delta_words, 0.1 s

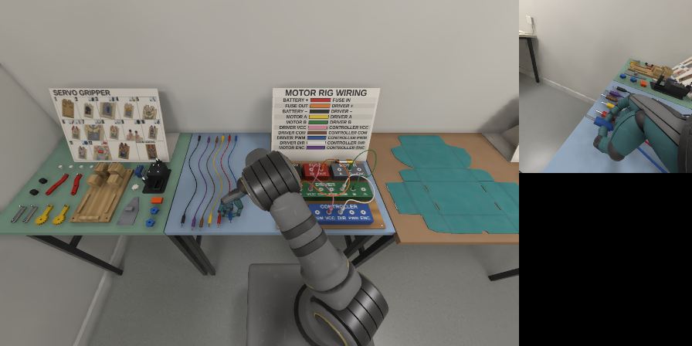R -100 680 332, 0 86 -51, -100 0 0, 1, tips 15 31 89, 15 51 91, 5 37 54. Base. Head 0 52. Camera 703, 0 79 62, 100 0 0

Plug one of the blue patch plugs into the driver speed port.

R up 7 close 1t501504498i501496498m500500500 B500500500
